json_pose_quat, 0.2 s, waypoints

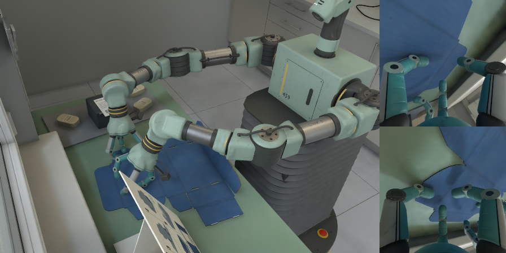R 669 -183 12, 4 30 -95, 15 94 31, 37, tips 0 -27 132, 23 13 133, -23 13 133. L 724 -48 31, 52 -8 -85, 55 79 27, 63, tips 0 40 142, 34 -19 142, -34 -20 142. Base. Camera 955 639 839, -43 -65 -63, -85 52 4
{"right": {"position": [0.669, -0.183, 0.012], "rotation": [0.010, 0.076, 0.985, 0.155], "gripper": 0.037, "thumb": [0.000, -0.027, 0.132], "index": [0.023, 0.013, 0.133], "middle": [-0.023, 0.013, 0.133]}, "left": {"position": [0.724, -0.048, 0.031], "rotation": [0.271, 0.318, 0.907, 0.052], "gripper": 0.063, "thumb": [0.000, 0.040, 0.142], "index": [0.034, -0.019, 0.142], "middle": [-0.034, -0.020, 0.142]}, "base": [0.000, 0.000, 0.000]}

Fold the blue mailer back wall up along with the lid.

{"right": {"position": [0.666, -0.204, 0.010], "rotation": [0.006, 0.077, 0.992, 0.100], "gripper": 0.038, "thumb": [0.000, -0.028, 0.133], "index": [0.023, 0.013, 0.132], "middle": [-0.022, 0.013, 0.132]}, "left": {"position": [0.723, -0.048, 0.019], "rotation": [0.270, 0.317, 0.908, 0.052], "gripper": 0.087, "thumb": [0.000, 0.040, 0.141], "index": [0.064, -0.038, 0.142]}}
